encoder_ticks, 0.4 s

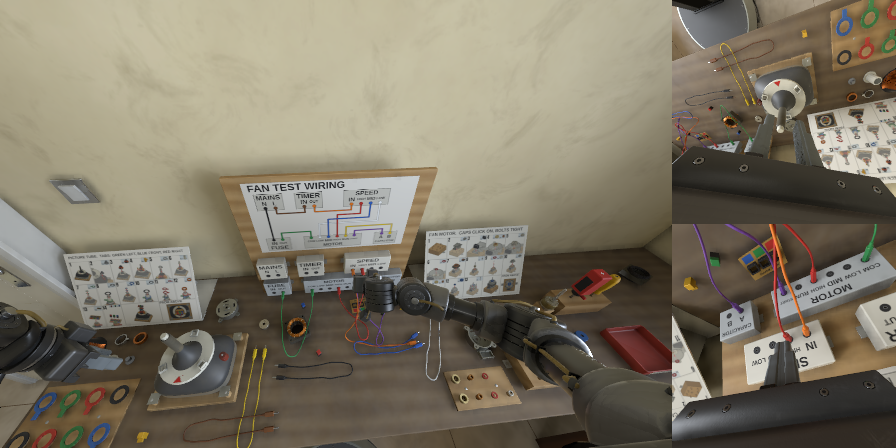R joints 39 29 -70 104 -16 -76 96, 572 -145 212, 70 -3 -71, 12 99 7, 0. L joints 110 89 -114 138 -76 -7 110, 326 448 352, 17 -10 -98, 47 88 0, 28. Torso joints 921. Base. Camera 133 -7 864, 74 -6 -67, -7 -100 0
2497,2377,1248,3235,1863,1178,3142,0,3299,3060,748,3617,1186,1972,3294,28,921,0,0,2048

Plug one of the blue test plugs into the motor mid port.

2529,2452,1038,3266,2146,1136,3238,0,3299,3060,748,3619,1185,1971,3296,28,921,0,0,2048
